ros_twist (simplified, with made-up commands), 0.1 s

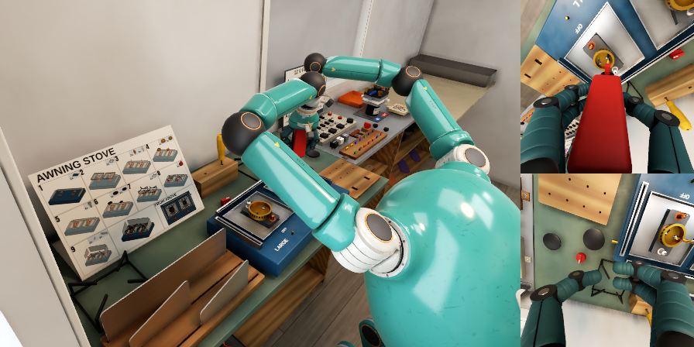R 597 -146 213, 1 0 -100, -48 87 0, 13, tips 0 -16 130, 12 15 130, -12 14 131. L 497 0 234, 25 -17 -95, 55 83 -1, 35, tips 0 24 144, 12 -28 146, -12 -28 146. Base. Camera -137 725 752, 62 -56 -55, -64 -76 5

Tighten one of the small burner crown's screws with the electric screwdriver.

right_twist: {linear: {x: 0.000, y: 0.000, z: 0.000}, angular: {x: 0.00, y: 0.00, z: 0.00}}
right_gripper: {position: 0.013}
right_thumb: {thumb_x: 0.000, thumb_y: 0.000, thumb_z: 0.000}
right_index: {index_x: 0.000, index_y: 0.000, index_z: 0.000}
right_middle: {middle_x: 0.000, middle_y: 0.000, middle_z: 0.000}
left_twist: {linear: {x: 0.000, y: -0.011, z: 0.000}, angular: {x: 0.00, y: 0.00, z: 0.00}}
left_gripper: {position: 0.020}
left_thumb: {thumb_x: 0.000, thumb_y: 0.000, thumb_z: 0.000}
left_index: {index_x: 0.000, index_y: 0.000, index_z: 0.000}
left_middle: {middle_x: 0.000, middle_y: 0.000, middle_z: 0.000}
cmd_vel: {linear: {x: 0.000, y: 0.000}, angular: {z: 0.00}}
